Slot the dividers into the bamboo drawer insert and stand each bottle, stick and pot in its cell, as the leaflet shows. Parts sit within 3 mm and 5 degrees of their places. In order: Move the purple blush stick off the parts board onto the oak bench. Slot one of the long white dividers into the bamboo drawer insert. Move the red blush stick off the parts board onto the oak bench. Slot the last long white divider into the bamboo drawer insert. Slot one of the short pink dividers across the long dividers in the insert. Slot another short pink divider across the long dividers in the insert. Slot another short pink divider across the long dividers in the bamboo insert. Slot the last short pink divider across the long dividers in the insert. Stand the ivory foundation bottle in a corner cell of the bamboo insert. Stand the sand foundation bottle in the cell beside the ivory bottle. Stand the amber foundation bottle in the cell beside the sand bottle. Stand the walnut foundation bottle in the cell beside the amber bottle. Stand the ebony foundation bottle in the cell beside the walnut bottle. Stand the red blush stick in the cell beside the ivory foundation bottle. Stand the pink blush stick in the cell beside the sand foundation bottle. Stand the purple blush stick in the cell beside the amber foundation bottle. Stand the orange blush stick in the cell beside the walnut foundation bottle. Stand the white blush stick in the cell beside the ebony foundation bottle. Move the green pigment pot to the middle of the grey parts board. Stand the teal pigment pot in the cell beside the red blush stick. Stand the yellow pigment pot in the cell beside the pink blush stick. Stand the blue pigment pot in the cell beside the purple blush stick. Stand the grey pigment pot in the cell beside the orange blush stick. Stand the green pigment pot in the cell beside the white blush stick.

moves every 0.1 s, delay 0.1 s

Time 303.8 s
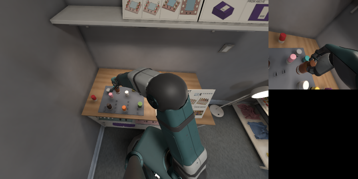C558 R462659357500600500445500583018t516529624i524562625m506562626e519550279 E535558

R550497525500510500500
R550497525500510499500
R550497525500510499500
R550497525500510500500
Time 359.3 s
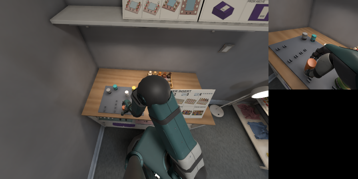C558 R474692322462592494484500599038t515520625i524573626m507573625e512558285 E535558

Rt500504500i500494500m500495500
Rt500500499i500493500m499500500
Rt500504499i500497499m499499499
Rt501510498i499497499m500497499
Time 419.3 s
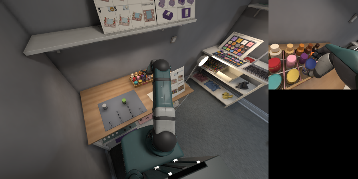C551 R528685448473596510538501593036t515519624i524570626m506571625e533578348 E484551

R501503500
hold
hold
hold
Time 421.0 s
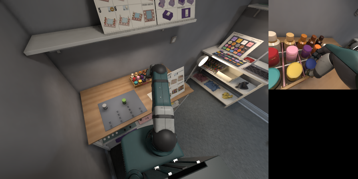C551 R528699448472596508539504592036t515519624i524570626m506571625e533588352 E484551

Rt500499500i500501500m500501500
Rt500497500i500503500m500503500
Rt500495500i500505500m500505500
Rt500493500i500509500m500508500
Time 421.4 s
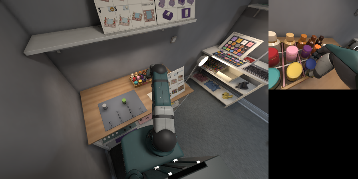C551 R528699448472596508539504592039t515517625i524572626m506572626e533587352 E484551

Rt500496500i500507500
Rt500499500i500504500
Rt500502500
hold
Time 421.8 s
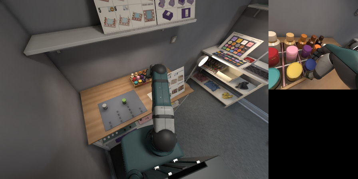C551 R528699448472596508539504592052t515513625i524580626m507580626e533587352 E484551

R500498500
R499488499
R496477496500499500500
R486470487500497500500
R475469478500495500500
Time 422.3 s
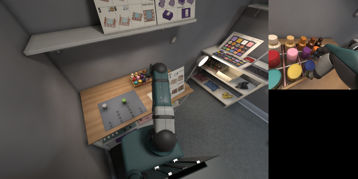C551 R527694447472596508539504592051t515514625i524580626m507580626e532583351 E484551

R466478472500494499500
R461490467499492499500
R458497465499492500500
R457499465500492500500
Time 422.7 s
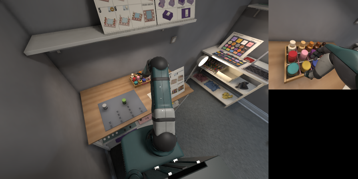C551 R514684436473596505530503595051t515514625i524580626m507580626e527570344 E484551

R457499465500491500500
R457498465500490499500
R456499465500490499500
R456499464500490500500
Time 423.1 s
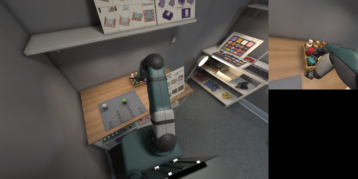C551 R496684420473596502517502599051t515514625i524580626m507580626e519563338 E484551

R457498465500490500500
R457498465500489500500
R456499464500489500500
R456499464500489500500
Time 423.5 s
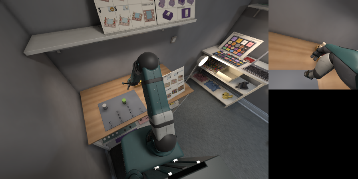C551 R479683405474597499502502600051t515514625i524580626m506580626e511558332 E484551

R457499464500489500500
R456498464500488500500
R456498464500488500500
R457499464500488500500
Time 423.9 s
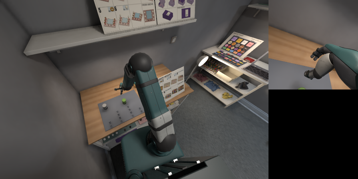C551 R460683389475597495484501599051t515514625i524580626m506580626e502556325 E484551

R457499464500488500500
R456498464500488500500
R456498464500488500500
R457499463500488500500
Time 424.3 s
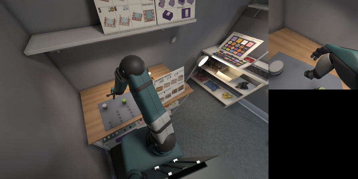C551 R443682374477597491467501594051t515514625i524580626m506580626e494555319 E484551

R459503465501488500500
R463508469501489500500
R477514480500494500500
R491517491
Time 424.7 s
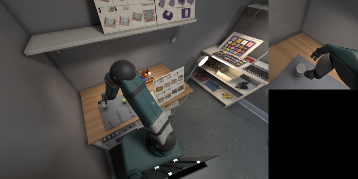C551 R426683360479597488450500587051t515514625i524580626m506580626e486556313 E484551

R498512497
R499506499
R499502499500500500500
hold
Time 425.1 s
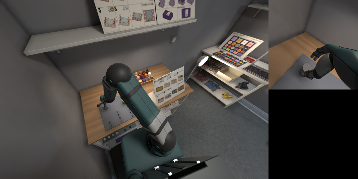C551 R424689357479597487449500586051t515514625i524580626m506580626e482560314 E484551

hold
hold
R500510501
R499520502
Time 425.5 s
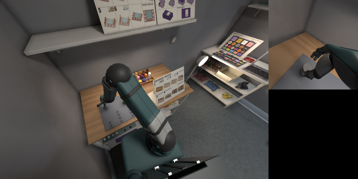C551 R423689357479597487449500586051t515514625i524580626m507580626e482560315 E484551

R499523502
R500519501
R501511500
hold
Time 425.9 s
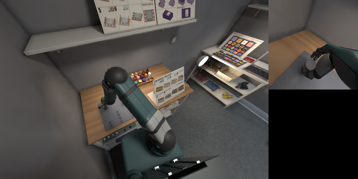C551 R423698358479597487449501586051t515514625i524580626m506580626e479566318 E484551

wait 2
Rt500505500i500494500m500494500
hold
Rt500505500i500494500m500494500
Rt500505500i500494500m500494500
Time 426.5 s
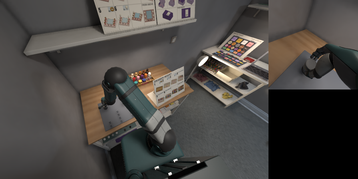C551 R423698358479597487449500586043t515517625i524576626m506576626e478567318 E484551

Rt500505500i500494500m500494500
Rt500500499i500493500m500499500
Rt500505499i499497499m500498499
Rt501511498i499496499m500496498
